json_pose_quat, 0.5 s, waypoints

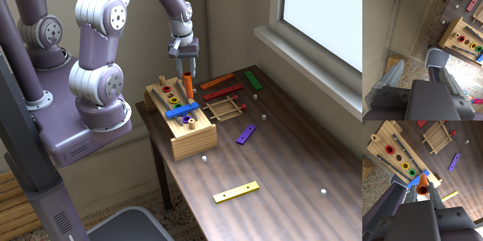R 427 -40 997, 1 -1 -100, 71 -70 1, 33. L 345 313 1063, 0 0 -100, 0 -100 0, 94. Base. Camera -196 -965 1743, 40 64 -65, 80 -60 -10
{"right": {"position": [0.427, -0.040, 0.997], "rotation": [0.006, 0.923, 0.385, 0.001], "gripper": 0.033}, "left": {"position": [0.345, 0.313, 1.063], "rotation": [0.000, 1.000, 0.000, 0.000], "gripper": 0.094}, "base": [0.000, 0.000, 0.000]}

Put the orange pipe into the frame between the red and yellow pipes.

{"right": {"position": [0.419, 0.071, 0.984], "rotation": [0.002, 0.923, 0.385, 0.002], "gripper": 0.000}, "left": {"position": [0.345, 0.312, 1.063], "rotation": [0.001, 1.000, 0.000, 0.002]}, "base": [0.001, 0.000, 0.000]}
